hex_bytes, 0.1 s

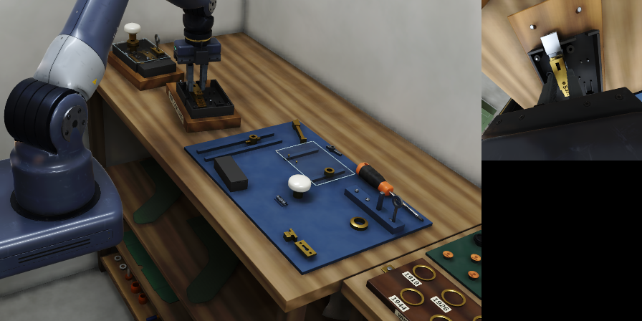R -69 687 1449, 0 100 0, 95 0 33, 21. Base. Camera 755, 4 53 85, 100 -7 0

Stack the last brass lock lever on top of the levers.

8027FE80F800800800FFF800800800
